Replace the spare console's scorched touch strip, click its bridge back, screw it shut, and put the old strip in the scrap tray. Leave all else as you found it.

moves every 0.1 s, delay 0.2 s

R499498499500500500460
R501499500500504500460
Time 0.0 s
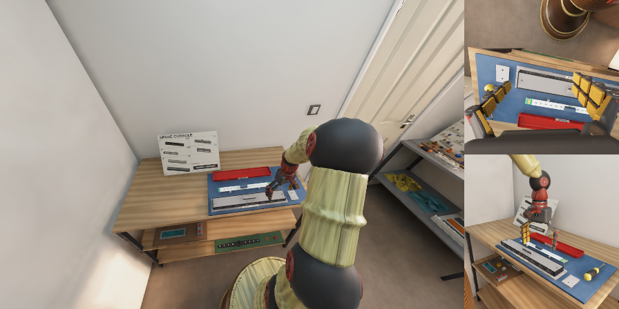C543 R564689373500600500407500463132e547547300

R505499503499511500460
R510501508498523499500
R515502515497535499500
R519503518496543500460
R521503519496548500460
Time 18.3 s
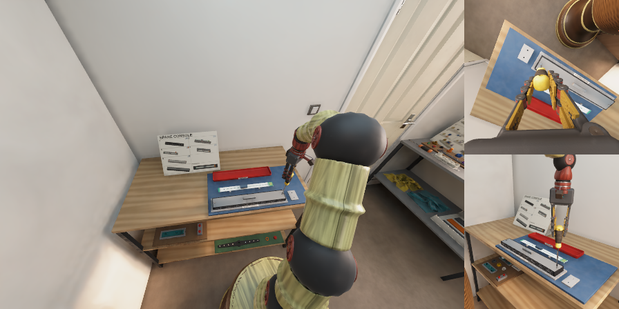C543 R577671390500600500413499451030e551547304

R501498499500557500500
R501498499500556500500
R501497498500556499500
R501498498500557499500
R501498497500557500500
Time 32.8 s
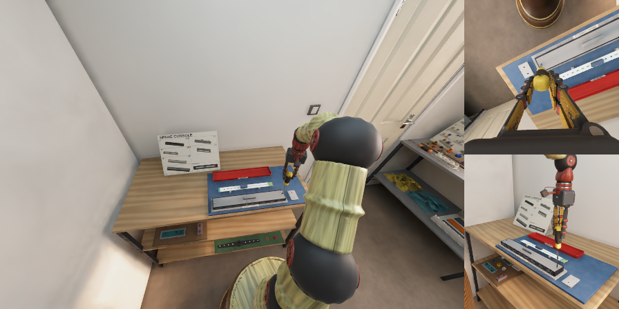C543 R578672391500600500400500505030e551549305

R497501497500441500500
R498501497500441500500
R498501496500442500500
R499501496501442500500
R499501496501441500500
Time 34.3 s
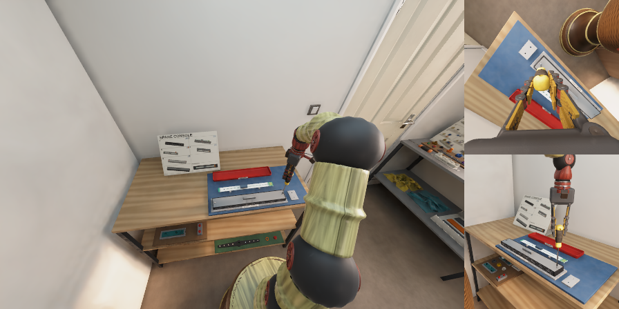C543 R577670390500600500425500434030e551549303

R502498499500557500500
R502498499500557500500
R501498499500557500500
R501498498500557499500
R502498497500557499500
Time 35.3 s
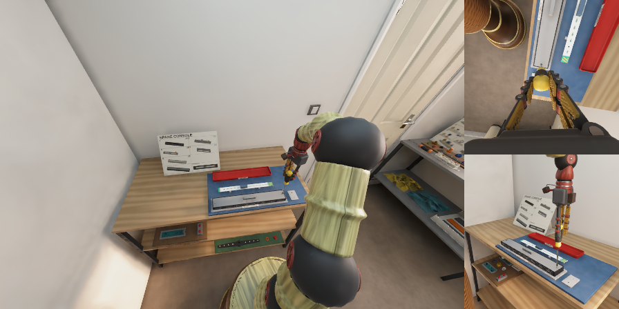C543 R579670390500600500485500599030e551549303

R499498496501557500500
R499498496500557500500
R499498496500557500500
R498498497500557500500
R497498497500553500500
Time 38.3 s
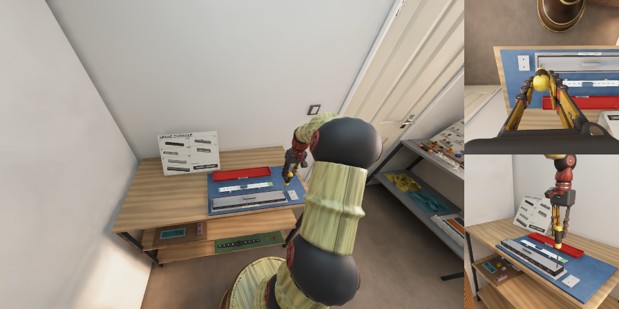C543 R578672391500600500408500462030e551549305

R498501496500441500500
R499501496500441501500
R499501495501442501500
R499500495501446500500
R499497497500469500500
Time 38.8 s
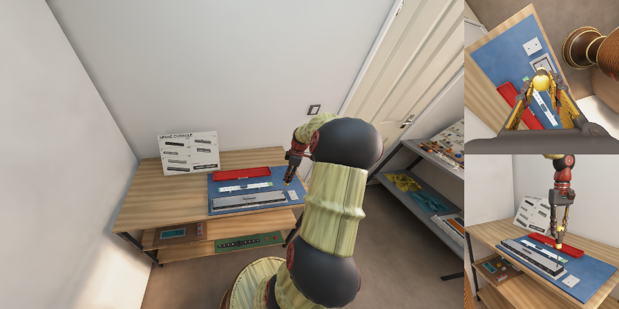C543 R577672390500600499491499400030e551549304

R499493499500498500500
R499493500500527500500
R499495499500547500500
R500497500500555500500
R500498501500556500500
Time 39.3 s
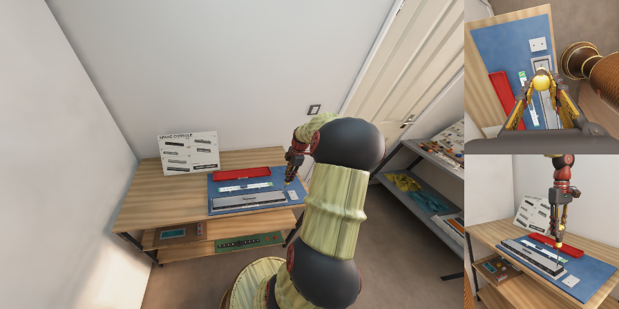C543 R577670390500600499480499402030e550548303

R501499501500557500500
R501498501500557499500
R501498500500557499500
R501498500500557499500
R502498499500557500500
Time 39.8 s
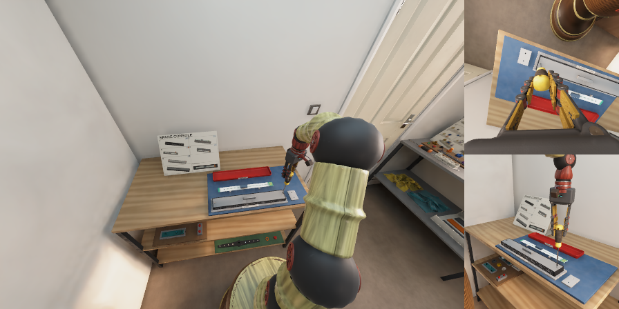C543 R577670391500600499404500471030e551549304

R502497499501556500500
R502497498501556500500
R502498498500557500500
R502498497500557500500
R501498497500557500500
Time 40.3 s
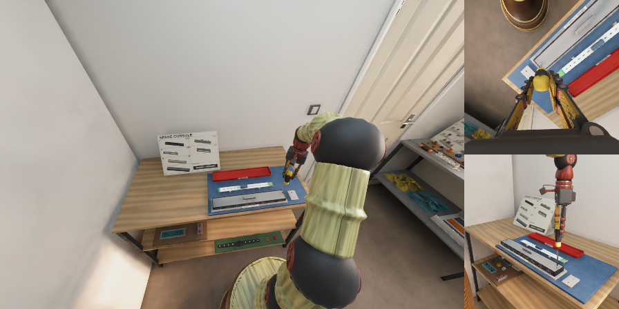C543 R579670391499600500429499570030e551549304

R501498496500557500500
R500498496500557500500
R500498496500557499500
R499498496500557499500
R498498496500557500500
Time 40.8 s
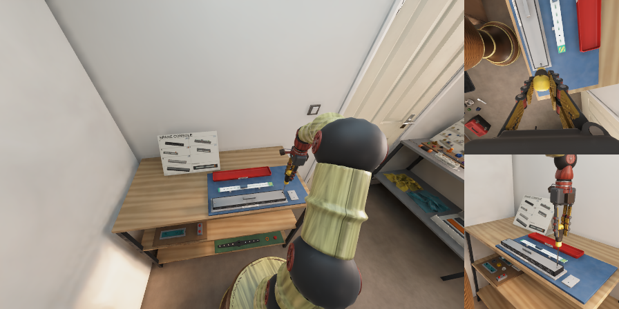C543 R579670390500600501528499596030e551549302

R498498496500557500500
R498498496500557500500
R497498497500553500500
R498498498500533500500
hold
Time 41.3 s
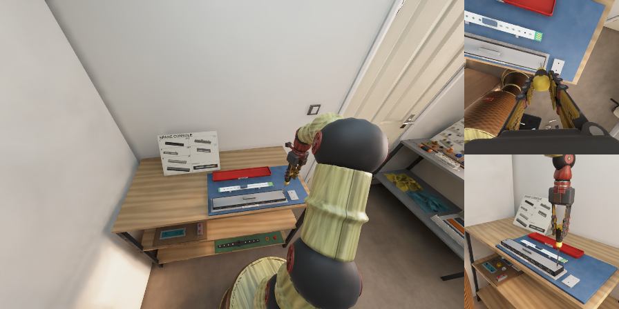C543 R579670388500600500597500523030e551548302

hold
R499498499500500500500
hold
hold
R500502498
R500506498501497500500
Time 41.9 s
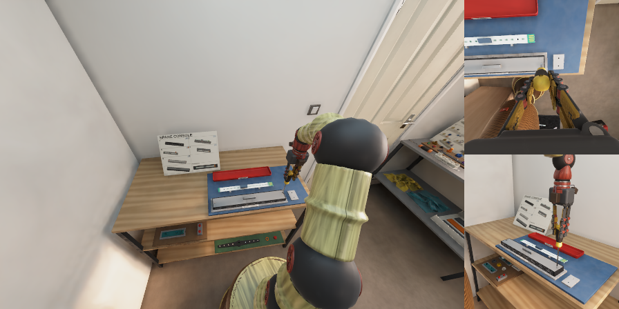C543 R578670389500600500599500514030e551548302

R501504498501477500500
R501501499500454500500
R501501501500444500500
R501501501500442500500
R501501501500441500500
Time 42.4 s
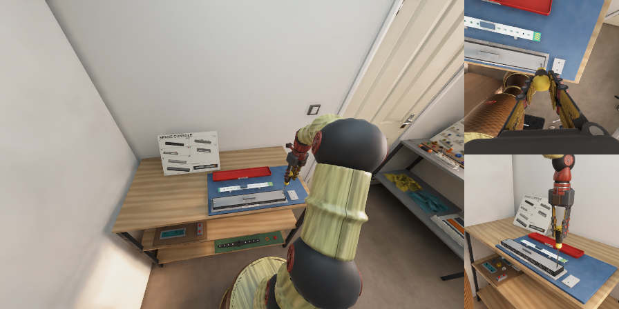C543 R579672389500600500583500555030e551549303

R500501501501441500500
R499501501501442500500
R499501501501442500500
R498501501500441500500
R498501501500441500500
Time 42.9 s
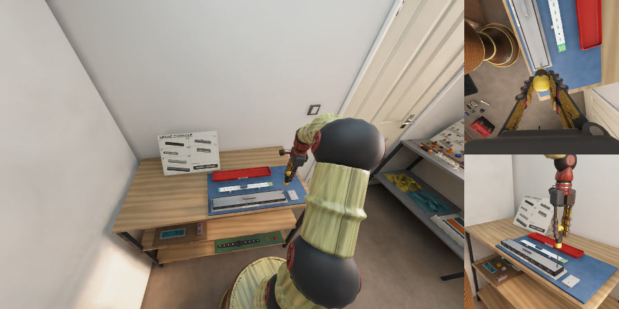C543 R579672391500600500490500599030e552550304

R497501500501442500500
R497501500501442501500
R497501499501441501500
R496501499500441500500
R496501498500442500500
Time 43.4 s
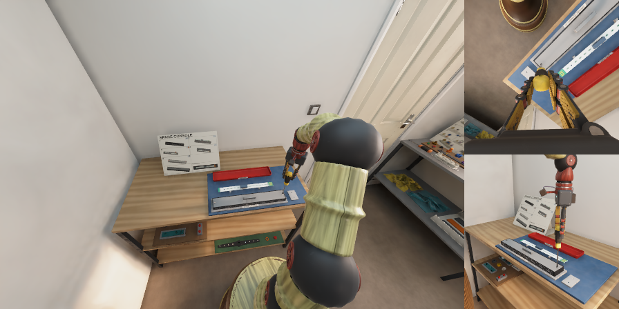C543 R579672391500600500407500536030e552550305

R496501497501442500500
R497501496501441501500
R498501496500441501500
R498501496500442500500
R498501496500442500500
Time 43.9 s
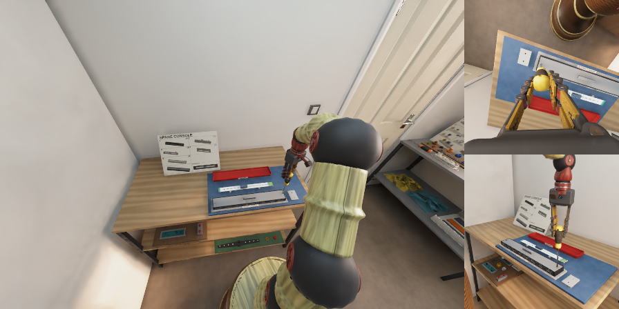C543 R577672391500600500425500434030e551549304

R499501496500441500500
R500500496500446500500
R500497496500470500500
R499493498500498500500
R499492499500526500500
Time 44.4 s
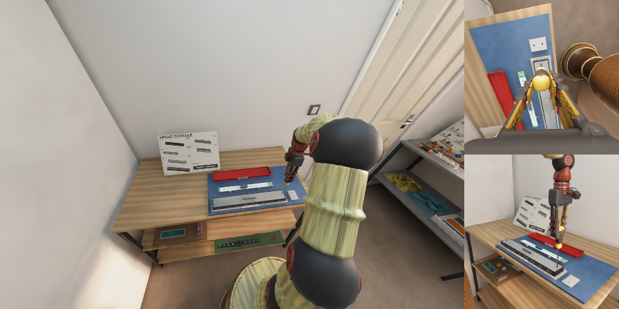C543 R577671390500600499516499401030e551549303

R499495500500547500500
R500498501500555499500
R500498502500556499500
R500498502500557500500
R501498501501557500500
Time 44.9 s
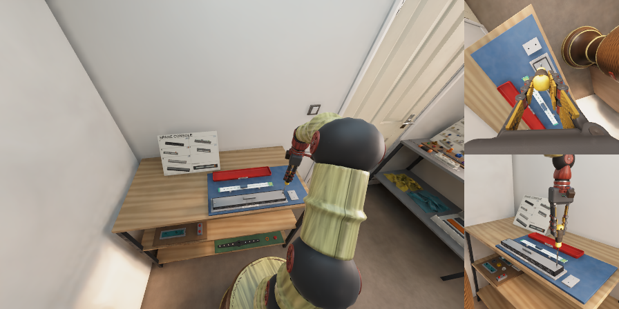C543 R577670390500600499450499413030e550549303

R502498500500557500500
R502498499500557500500
R502498499500557499500
R502498499500556499500
R502498498500556500500
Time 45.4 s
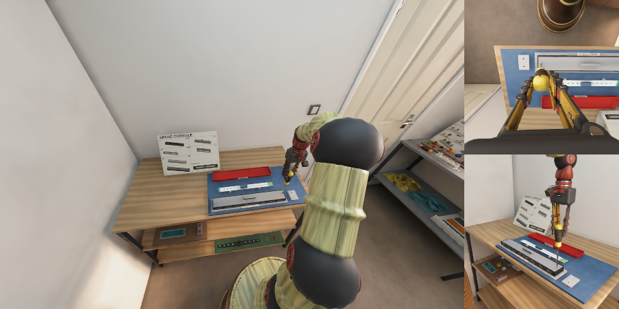C543 R578670391499600500400499503030e551549304

R502498497500557500500
R502498497500557500500
R501498497500557499500
R500498496500557499500
R500498496500557500500
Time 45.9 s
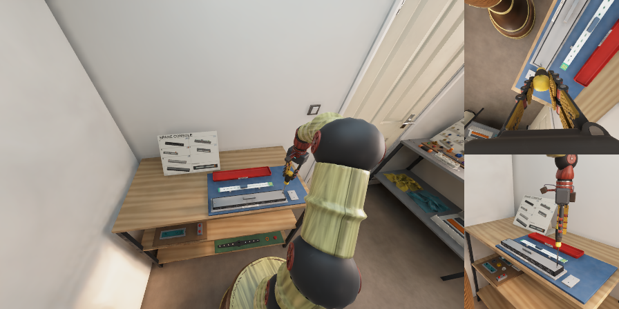C543 R579670391499600500454500589030e551549303

R500498496501557500500
R500498496500557500500
R499497496500557500500
R498497496500557499500
R497498496500557499500
